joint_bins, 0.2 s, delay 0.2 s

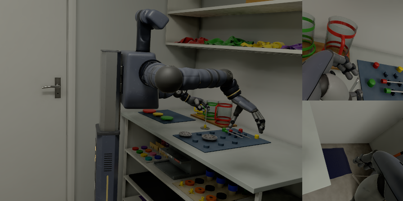R joints 69 101 -67 133 -120 73 -112, 399 -440 241, 0 0 -100, 87 -50 0, 96, tips 15 -12 123, 21 106 124, 4 106 125, -13 107 122, -28 104 102. L joints 0 52 1 97 72 -34 44, 572 376 129, 40 -71 -58, -87 -49 -1, 27, tips 15 -25 124, 24 -68 125, 6 -67 125, -10 -40 66, -21 -40 59. Torso joints 719. Base. Camera -263 -1557 565, 23 96 -19, 97 -22 5

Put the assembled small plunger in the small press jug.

128 128 128 128 128 128 128 255 128 128 128 128 128 128 128 128 128 128 128 128 128 128 128 127 128 129 129 126 129 129 72 128 128 128 128 128 128 128 128 128 128 128 128 128 128 128 128 128 128 128
